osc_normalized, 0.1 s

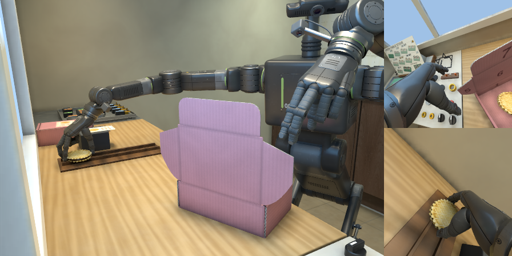R 587 -610 874, 0 0 -100, 97 -26 0, 83, tips 15 0 125, 24 99 126, 6 97 125, -10 40 61, -21 39 55. L 599 187 1083, 7 -20 -98, -100 -2 -7, 96, tips 15 12 123, 24 -106 124, 7 -106 126, -10 -40 67, -22 -39 60. Base. Camera 1127 376 1223, -74 -62 -24, -64 77 -3

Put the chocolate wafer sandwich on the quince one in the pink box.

[0.002, 0.001, 0.034, 0.000, 0.000, 0.000, -0.42, 0.000, 0.000, 0.000, 0.000, 0.000, 0.000, 0.000, 0.000, 0.000, 0.000, 0.006, -0.004, 0.000, 0.000, 0.000, 0.000, 0.000, 0.000, 0.000, 0.000, 0.000, -0.99, 0.000, 0.000, 0.000, 0.000, 0.000, 0.000, 0.000, 0.000, 0.000, 0.000, 0.000, 0.000, 0.000, 0.000, 0.000, 0.000, 0.000, 0.000]
